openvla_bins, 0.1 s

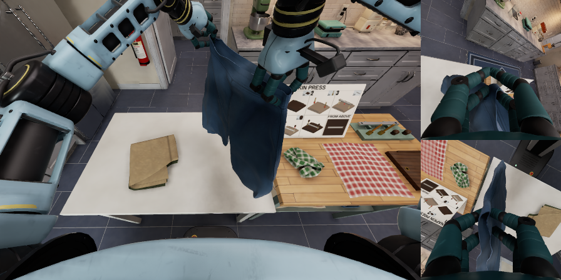R 144 -101 321, 18 49 85, -88 46 -8, 0, tips 18 -12 128, 19 5 127, -19 8 128, -19 -8 128. L -5 -357 485, 48 -17 86, 79 -34 -51, 0, tips 19 4 131, 19 -6 132, -19 -9 130, -19 4 131. Base. Head 0 54. Camera 761, 0 -58 -81

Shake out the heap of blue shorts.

128 128 128 128 128 128 0 128 128 128 128 128 128 128 128 128 128 128 128 128 128 128 128 128 128 0 128 128 128 128 128 128 128 128 128 128 128 128 128 128 128 128 128
